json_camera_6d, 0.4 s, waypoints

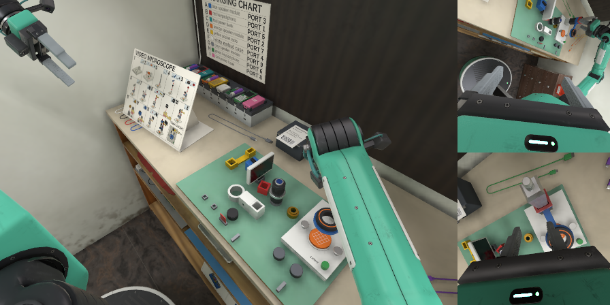R 249 81 586, 34 48 81, 40 71 -58, 47. L -377 -189 577, 64 69 34, 55 -9 -83, 110. Camera 651, -3 -73 -68
{"right": {"position": [0.249, 0.081, 0.586], "rotation": [0.852, -0.521, -0.049, 0.399, 0.706, -0.585], "gripper": 0.047}, "left": {"position": [-0.377, -0.189, 0.577], "rotation": [0.544, -0.715, 0.439, 0.548, -0.093, -0.831], "gripper": 0.110}}

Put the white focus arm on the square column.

{"right": {"position": [0.175, 0.083, 0.625], "rotation": [0.963, 0.026, -0.268, -0.185, 0.787, -0.589], "gripper": 0.047}, "left": {"position": [-0.377, -0.189, 0.578], "rotation": [0.544, -0.715, 0.439, 0.548, -0.094, -0.831], "gripper": 0.110}}
